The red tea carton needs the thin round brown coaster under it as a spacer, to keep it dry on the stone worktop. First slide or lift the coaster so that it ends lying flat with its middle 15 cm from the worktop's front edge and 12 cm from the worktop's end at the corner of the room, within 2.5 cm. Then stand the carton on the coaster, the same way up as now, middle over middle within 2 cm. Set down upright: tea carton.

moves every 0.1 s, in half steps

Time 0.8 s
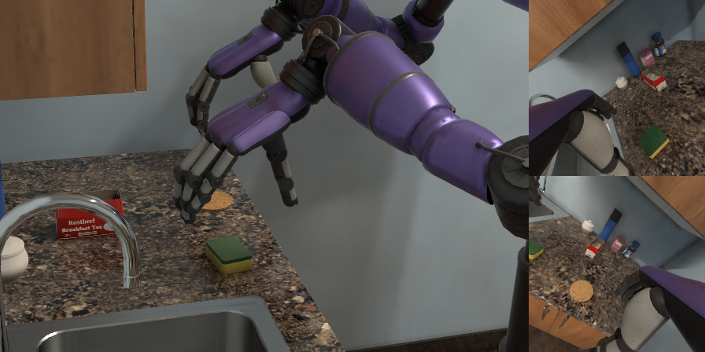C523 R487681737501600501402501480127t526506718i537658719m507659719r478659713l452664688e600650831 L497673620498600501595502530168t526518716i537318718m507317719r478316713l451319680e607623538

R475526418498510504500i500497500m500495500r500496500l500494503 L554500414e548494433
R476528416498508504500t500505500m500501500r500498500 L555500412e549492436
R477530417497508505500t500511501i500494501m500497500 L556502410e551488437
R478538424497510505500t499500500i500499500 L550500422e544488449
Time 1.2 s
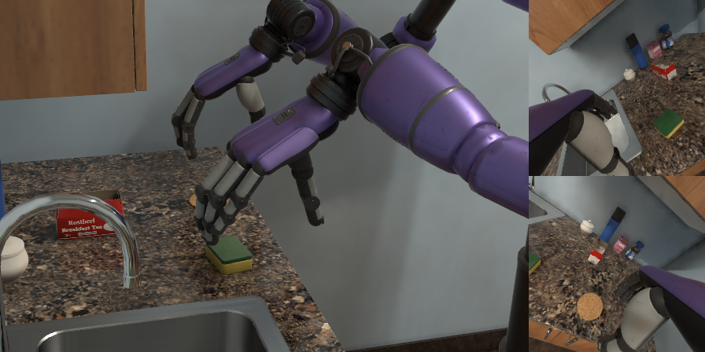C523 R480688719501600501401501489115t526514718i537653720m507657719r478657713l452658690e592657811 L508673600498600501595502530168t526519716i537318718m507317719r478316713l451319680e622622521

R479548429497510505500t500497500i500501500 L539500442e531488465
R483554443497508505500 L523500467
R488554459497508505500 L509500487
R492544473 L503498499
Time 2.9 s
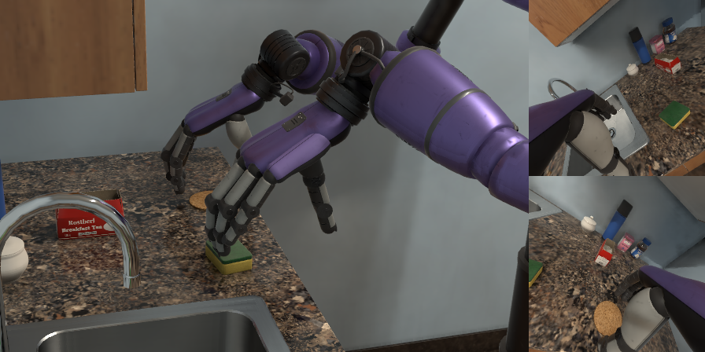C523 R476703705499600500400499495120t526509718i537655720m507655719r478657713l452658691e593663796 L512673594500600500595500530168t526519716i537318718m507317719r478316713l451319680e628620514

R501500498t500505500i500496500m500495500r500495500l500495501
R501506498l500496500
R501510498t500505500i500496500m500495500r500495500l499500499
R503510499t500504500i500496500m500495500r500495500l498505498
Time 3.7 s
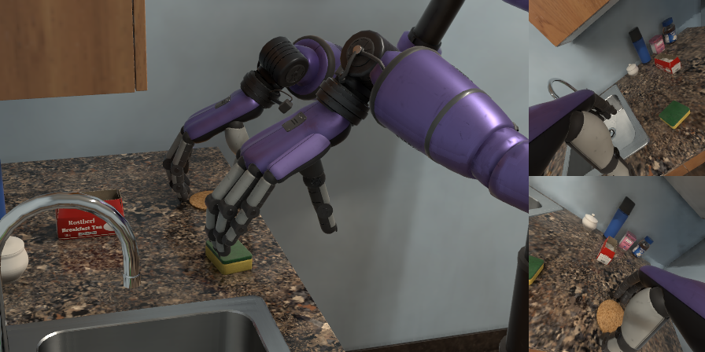C523 R476707705499600500400499495100t527519718i537646720m507643719r478645713l452651691e594663795 L512673594500600500595500530168t526519716i537318718m507317719r478316713l451319680e628620514

R502510501t500504500m500495500r500495500
R502510501t500504500i500495500m500495500r500495500l500504500
R502508501t500504500i500495500m500495500r500495500
R502498501t500504500i500495500m500495500r500495500
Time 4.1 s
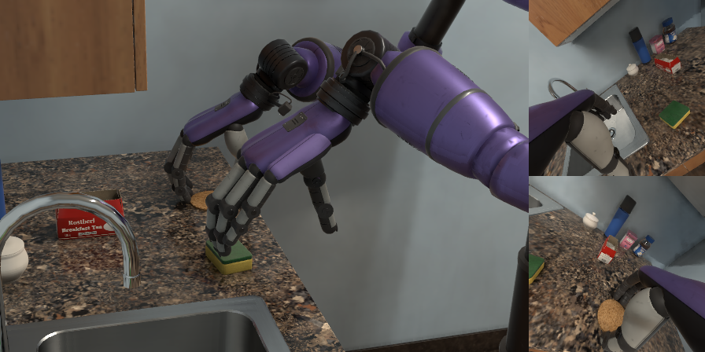C523 R476708705500600500400499495092t526521718i536641720m507638719r478639713l451658691e594663795 L512673594500600500595500530168t526519716i537318718m507317719r478316713l451319680e628620514

Rt500504500i500495500m500495500r500495500
Rt500504500i500495500m500495500r500495500
R504498502t500499500i500495500m500499500r500495500
Ri500495500r500495500
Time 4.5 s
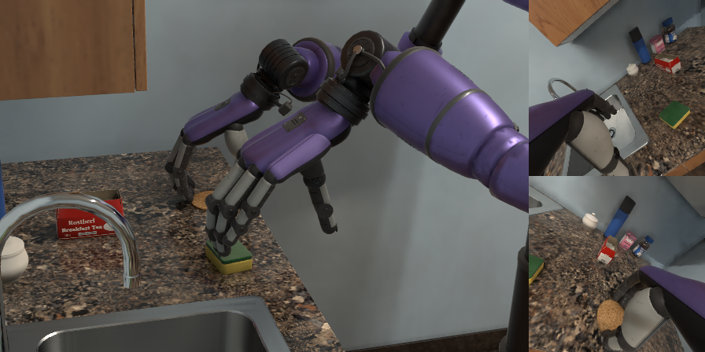C523 R476708705499600500400499495083t526524718i536634720m507633719r478632713l452657691e594663795 L512673594500600500595500530168t526519716i537318718m507317719r478316713l451319680e628620514

Ri500494500m500501500r500495500
Ri500494500r500495500
Rt500505500i500499500m500499500r500498500
Rt500507499i500499499m500498499
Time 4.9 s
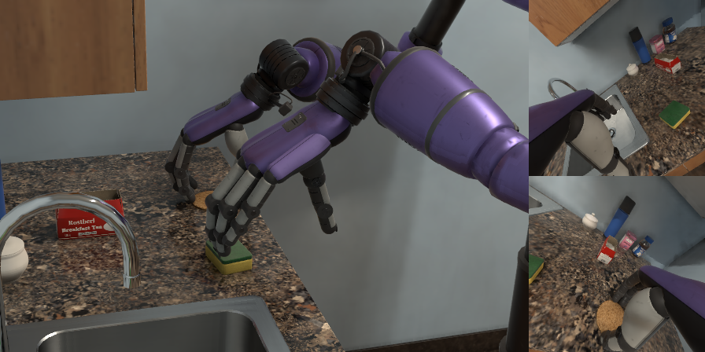C523 R476708705499600500400499495082t526524718i536630720m507634719r478627713l452657691e595664795 L512673594500600500595500530168t526519716i537318718m507317719r478316713l451319680e628620514

hold
Rt500506500i500497500m500497500r500499500
Rt500505500i500497500m500497500
Rt500506500i500497500
Rt500506499i500497499m500497499
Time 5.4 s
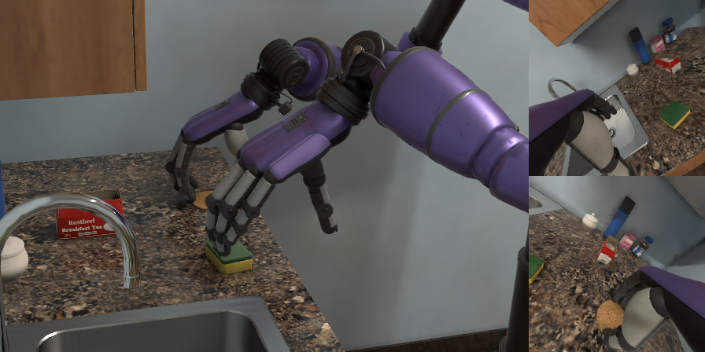C523 R476708705499600500400499495074t526530717i537628719m507632719r478627713l452657691e594663795 L512673594500600500595500530168t526519716i537318718m507317719r478316713l451319680e628620514

Rt501506499
Rt501506500i500497500
Rt501505500m500497499
R500496504
R492482514500504500500
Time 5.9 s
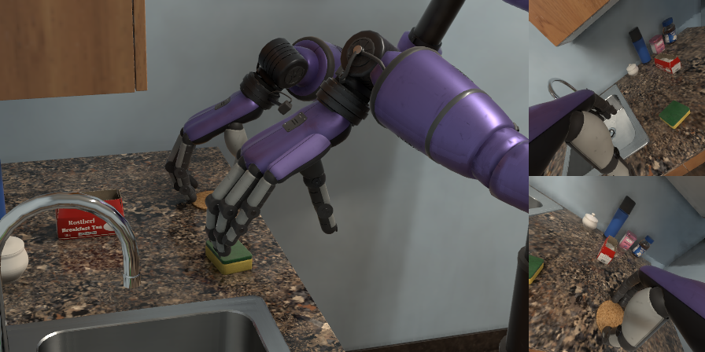C523 R476708705499600500400499495070t527533717i537627719m507632719r478627713l452657691e594663795 L512673594500600500595500530168t526519716i537318718m507317719r478316713l451319680e628620514

R477474533500512500500
R459478557500520500500m500497500
R448490574500524500500
R441496582500528500500 L502498501
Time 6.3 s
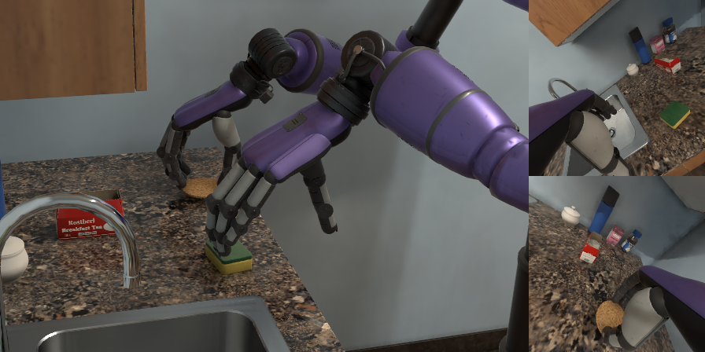C523 R469704714499600500400499506070t527532717i537626719m507631719r478626713l452657691e592662795 L512673594500600500595500530168t526519716i537318718m507317719r478316713l451319680e628620514

R441496582502528501500e459486487
R442496580501528503500e458484486
R442496580503528504500e458484481
R442498580503528504500e455484478
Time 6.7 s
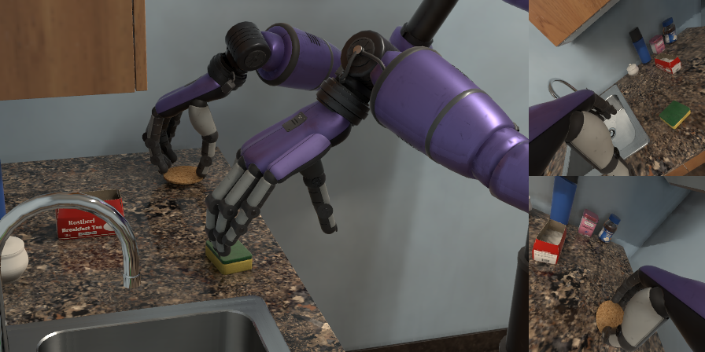C523 R454704734500600499405501530070t527532717i537626719m507631719r478626713l452657691e586660796 L512673594500600500595500530168t526519716i537318718m507317719r478316713l451319680e628620514

R445498575503526504500
R454504564503522504500
R466512550504516505500
R481518531504510505500
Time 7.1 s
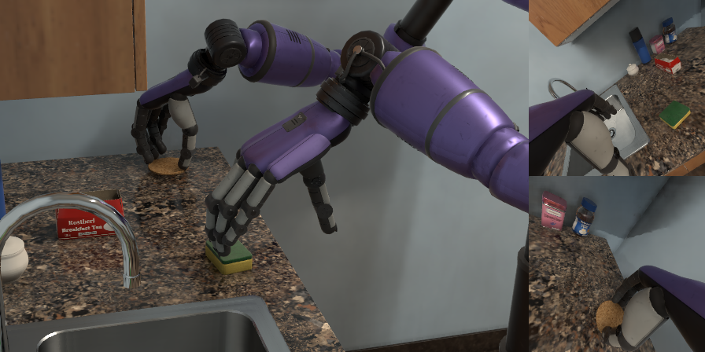C523 R444706749500600499411501545070t527532717i537626719m507631719r478626713l452657691e581658794 L512673594500600500595500530168t526519716i537318718m507317719r478316713l451319680e628620514

R491518516
R498510504503500504500
hold
hold
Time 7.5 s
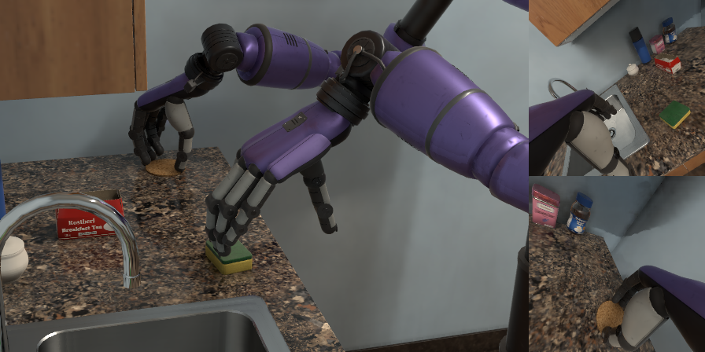C523 R442708751499600500411499546070t527532717i537626719m507631719r478626713l452657691e581658794 L512673594500600500595500530168t526519716i537318718m507317719r478316713l451319680e628620514

R504500500
R504496500t500501500i500503500m500501500r500504500l500499500
R503486499t499492501i500513501m500509500r500514500
R502472501t499484500i500521500m500512500r500519500l499501499
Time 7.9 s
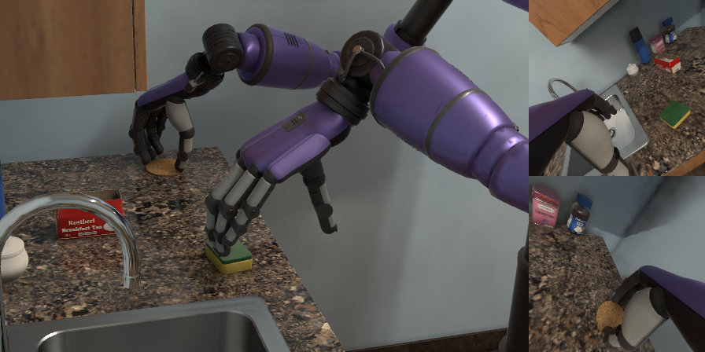C523 R442707750499600500411499546074t527532717i537630719m507633719r478631713l452656691e582658794 L512673594500600500595500530168t526519716i537318718m507317719r478316713l451319680e628620514

R501454498t499483500i500519500m500516500r500519500l500498500
R500442491499500502500
R499434472494508506500r500505500e464488466
R497436451489516512500
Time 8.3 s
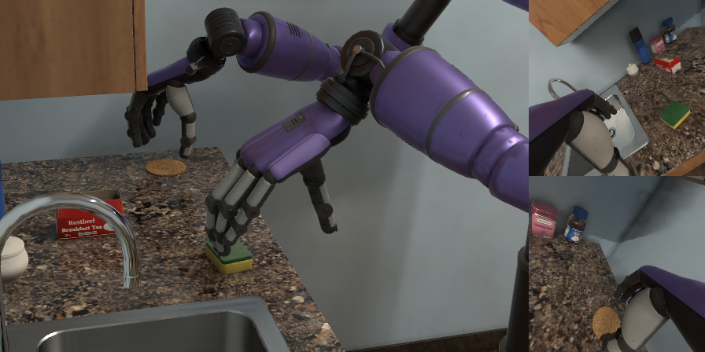C523 R441695748495600498413497549107t526515717i537649719m507649719r478650713l452654691e580657793 L512673594500600500595500530168t526519716i537318718m507317719r478316713l451319680e628620514

R497454430487522516500
R495474417487524516500
R495486410484524516500
R493488409485522519500e481498430
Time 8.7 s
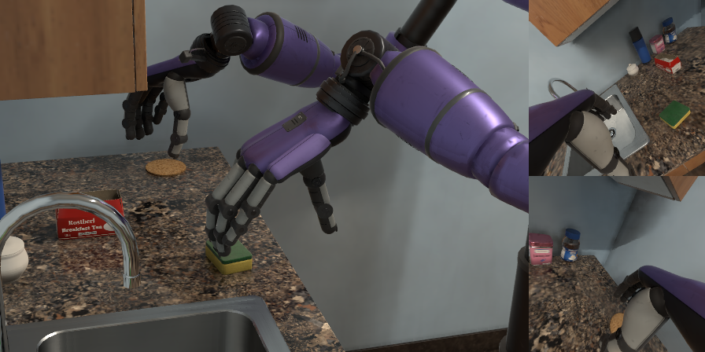C523 R439688733483598490422493563108t526515717i537649719m507649719r478650713l452654691e581661778 L512673594500600500595500530168t526519716i537318718m507317719r478316713l451319680e628620514

R495490410485522519500e470488454
R495488413485522519500e461480463
R495488410483522518500e457478462
R495490410481520517500e447470468
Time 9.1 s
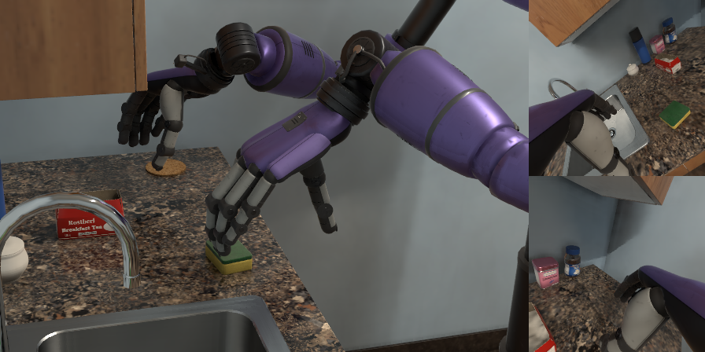C523 R436685711464592484439490579108t526515717i537649719m507649719r478650713l452654691e577659771 L512673594500600500595500530168t526519716i537318718m507317719r478316713l451319680e628620514

R495490410481520517500e438464472
R494488415481520517500e445466454
R494490415482518515500e470478422
R495490410482518515500e484482400
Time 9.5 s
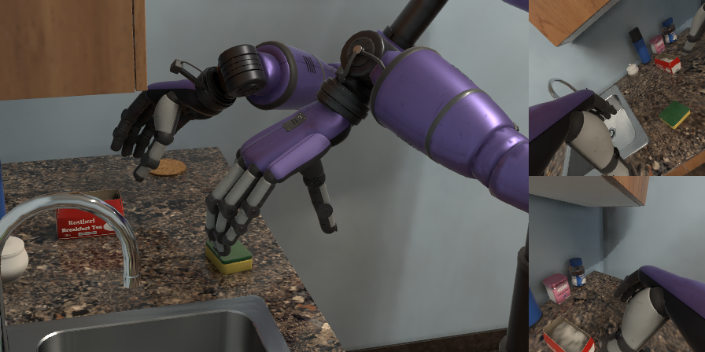C523 R432683692447583481456492590108t526515717i537649719m507649719r478650713l452654691e569655761 L512673594500600500595500530168t526519716i537318718m507317719r478316713l451319680e628620514

R496490409481520517500e489480391
R495490413483520518500e491476392
R496490429485516515500e488474409
R500494450490510510500 L504498502
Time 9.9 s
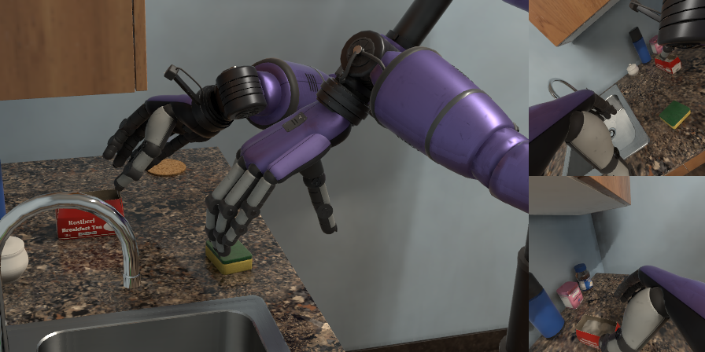C523 R429681673434573482472498596108t526515717i537649719m507649719r478650713l452654691e569652741 L512673594500600500595500530168t526519716i537318718m507317719r478316713l451319680e628620514

R503494474495504504500
hold
hold
hold
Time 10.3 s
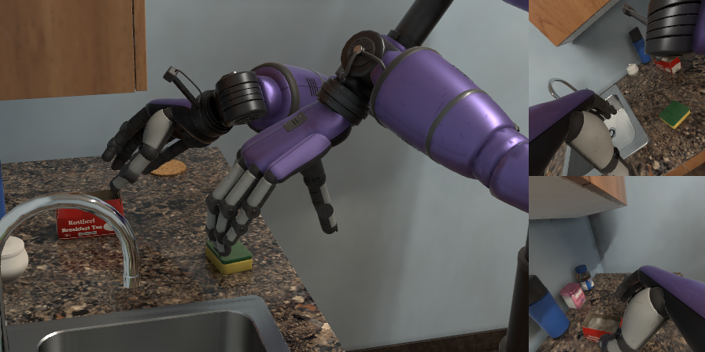C523 R429680670432571483475499597108t526515717i537649719m507649719r478650713l452654691e569651737 L512673594500600500595500530168t526519716i537318718m507317719r478316713l451319680e628620514

R480524496t500506500i500496500m500496500r500496500l500496500
R455548487499496502500t500507500i500489500m500489500r500489500l500489500e464466471
R442566484e443450475
R442570489t500505500i500495500m500495500r500495500l500496500e440444472
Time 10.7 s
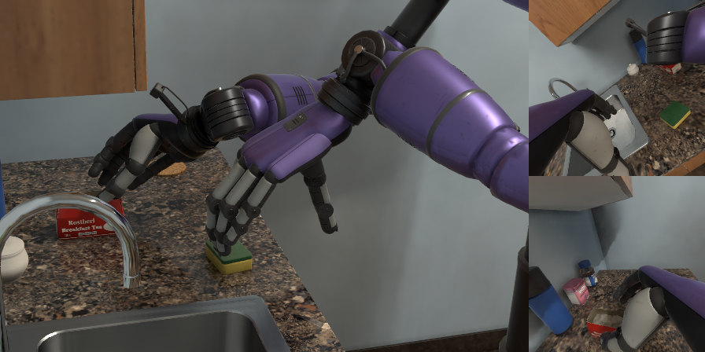C523 R421690667431570482474499596093t526521717i537640719m507640720r478641713l452644691e564647735 L512673594500600500595500530168t526519716i537318718m507317719r478316713l451319680e628620514

R459560496t500504500i500498500m500498500r500498500l500499500e450448470
R481542497497496496500t500504500e460458478
R495518502t500501500i500498500e472468485
Rt501505500i500497500m500498500
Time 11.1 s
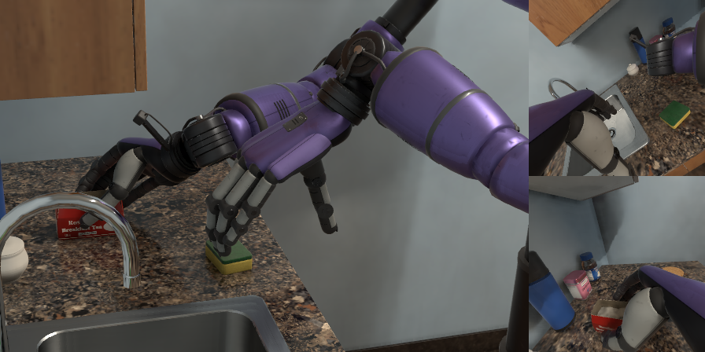C523 R414700666431570481473499596087t526525717i537638719m507638720r478639713l452643691e558641734 L512673594500600500595500530168t526519716i537318718m507317719r478316713l451319680e628620514

Rt500501500i500501500m500500499
Ri500501500
Rm500501500
hold
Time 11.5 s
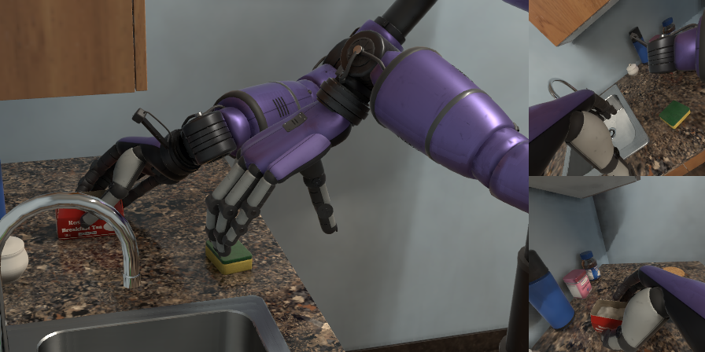C523 R414700666432571480472500596086t526526717i537638719m507638719r478639713l452643691e558641735 L512673594500600500595500530168t526519716i537318718m507317719r478316713l451319680e628620514

R502498501t500505500i500495500m500496500r500495500l500495500
R502500501m500495500
R502500501i500495500m500495500r500495500l500495500
Rt500504500i500495500m500495500r500495500l500495500
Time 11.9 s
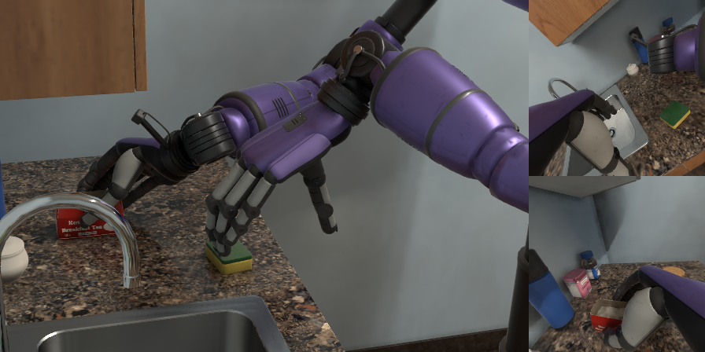C523 R414701666432571480472500596076t526531717i536633719m507633719r478634713l452638691e558641735 L512673594500600500595500530168t526519716i537318718m507317719r478316713l451319680e628620514

Ri500495500m500495500r500495500l500495500
Rt500503500i500495500m500495500r500495500l500495500
Rt500499500i500495500m500495500r500495500l500495500
Ri500495500m500495500r500495500l500495500
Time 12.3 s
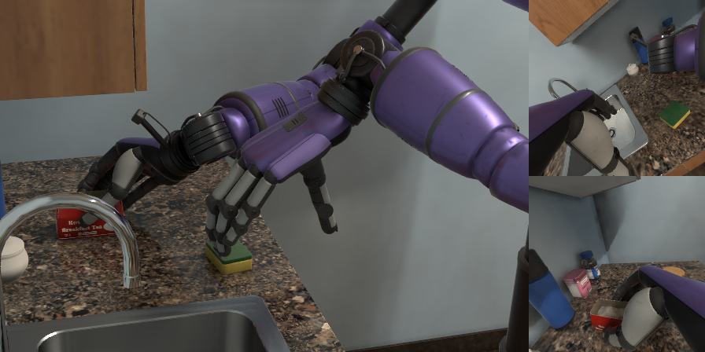C523 R414701666432571480472500596068t526532717i536626719m507627719r479627713l452631691e558641735 L512673594500600500595500530168t526519716i537318718m507317719r478316713l451319680e628620514

R502498501i500495500m500495500r500495500l500495500
Ri500495500m500495500r500495500l500495500
Ri500495500m500495500r500495500l500495500
Ri500495500m500501500r500494500l500495500
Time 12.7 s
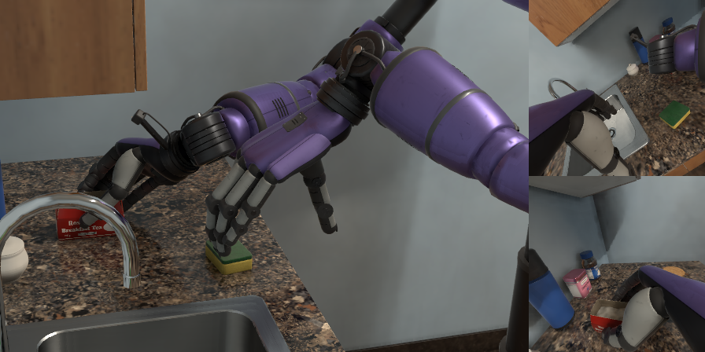C523 R414701666432571480472500596064t526530718i536620720m507621719r479621713l452625691e558641735 L512673594500600500595500530168t526519716i537318718m507317719r478316713l451319680e628620514

Ri500495500r500494500l500495500
Rt500507500i500499500m500499500r500499500l500495500
Rt500514499i500497499m500496500r500498499
Rt501521497i500494498m500494499r500497499
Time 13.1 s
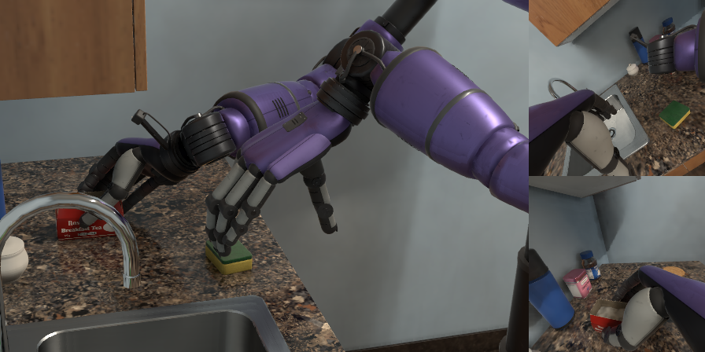C523 R414701666432571480472500596062t527532718i536619720m507621719r478620713l451619691e558641734 L512673594500600500595500530168t526519716i537318718m507317719r478316713l451319680e628620514

Ri500492498r500497499
Rt500520497i500489498m500494499l501498500
Rr500497499
Rt499518497
R504494502m500494498
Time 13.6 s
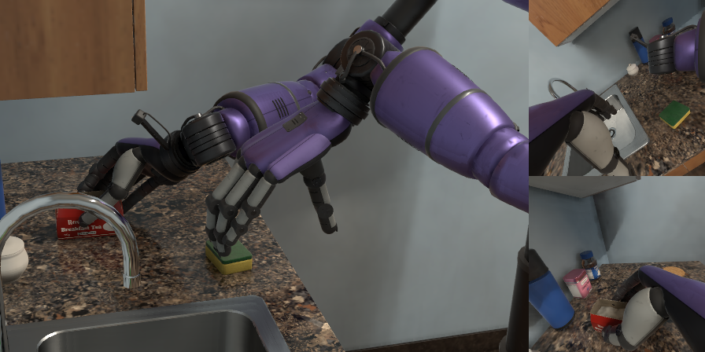C523 R414701666432571480472500596059t528534718i537619720m507620720r478619713l452619691e558641735 L512673594500600500595500530168t526519716i537318718m507317719r478316713l451319680e628620514

R506478510
R509462525
R518464555
R526476585
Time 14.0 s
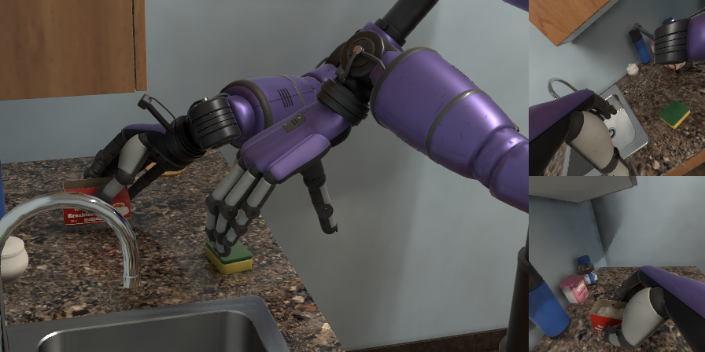C523 R417695674433571480472500596059t528534718i537618720m507620719r478619713l452618691e559644741 L512673594500600500595500530168t526519716i537318718m507317719r478316713l451319680e628620514

R529490601e510524581
R528496602e509520583
R528498602e515518577
R529498601e518516571
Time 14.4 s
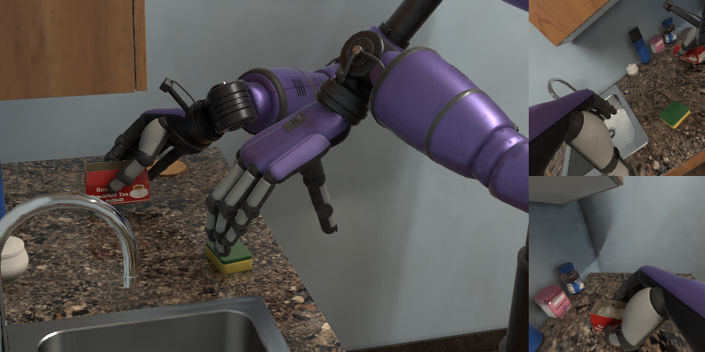C523 R423694693433571479472501596059t527534718i537618720m507620719r478619713l452618691e566652764 L512673594500600500595500530168t526519716i537318718m507317719r478316713l451319680e628620514

R531498601e516510570
R531498601t498519497l499499500e517506569
R530498603e519504570
R530498603e520502568
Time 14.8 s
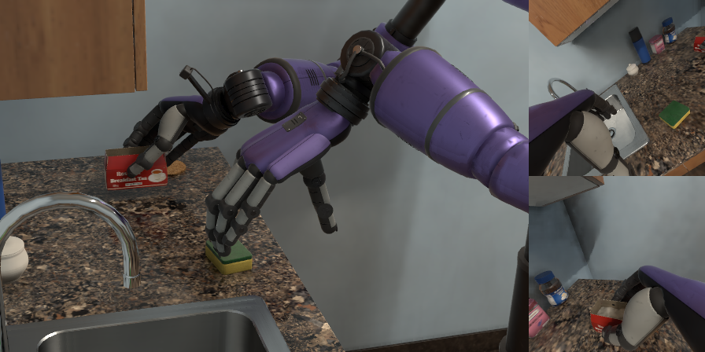C523 R431694717432571479471501596059t527534718i537618720m507620719r478619713l451618691e573655785 L512673594500600500595500530168t526519716i537318718m507317719r478316713l451319680e628620514

R531500601e520498568
R531498601l501498500e521494566
R531498601e522492567
R532500600e523490563
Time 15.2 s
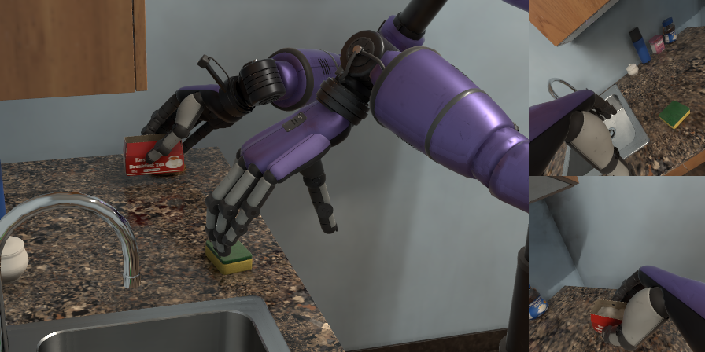C523 R438694738432571479471501596059t527534718i537618720m507620719r478619713l452618691e582655805 L512673594500600500595500530168t526519716i537318718m507317719r478316713l451319680e628620514

R527504588e518490551
R521512571e511492534
R513520546e503496511
R509522525
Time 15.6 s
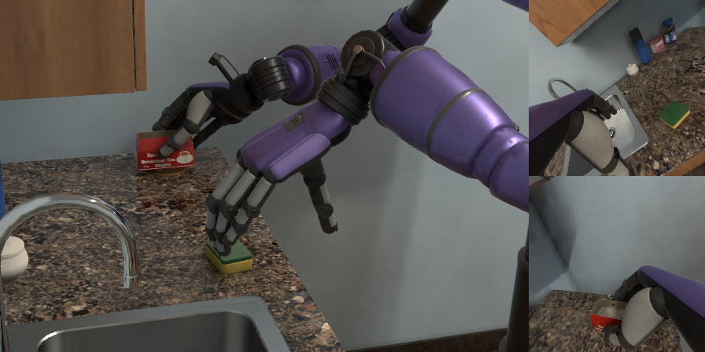C523 R442697750432571479471501596059t527534718i537618720m507620719r478619713l452618691e589653818 L512673594500600500595500530168t526519716i537318718m507317719r478316713l451319680e628620514

R505514512
hold
Rt497519497
hold
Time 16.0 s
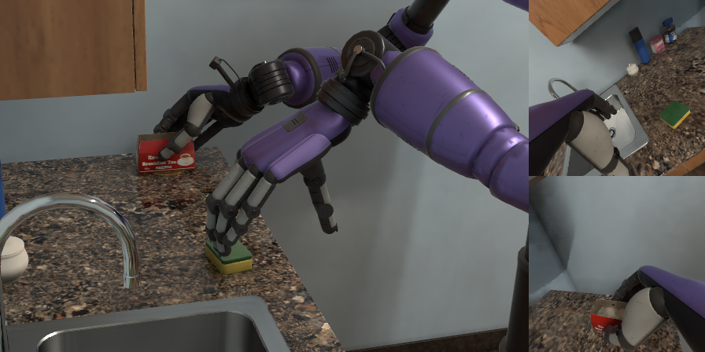C523 R442699752432571480472500596059t527534718i537618720m507620719r478619713l452618691e590653818 L512673594500600500595500530168t526519716i537318718m507317719r478316713l451319680e628620514

Rt498515498i499492498m501496499r501498500
Rt499506499i500497499m500498499r500499500l500499500
Rt501500500i500501500m500501500r500501500l500501500
R504496502t500498500i500503500m500502500r500502500l500502500
R504492502t500498500i500504500m500504500r500504500l500504500
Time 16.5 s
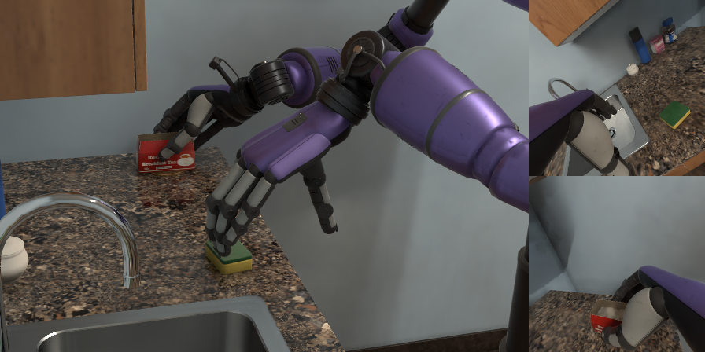C523 R442699752432571480472500596064t527531718i537620719m507621719r478621713l451619692e590653818 L512673594500600500595500530168t526519716i537318718m507317719r478316713l451319680e628620514

R507478504t500497500i500504500m500504500r500505500l500505500
R511458504t500491500i500515500m500513500r500515500l500518500
R523432508t500485500i500522500m500520500r500518500l501522499e480490503
R535414510t500485500i500523500m500521500r500519500l501522500e481486510
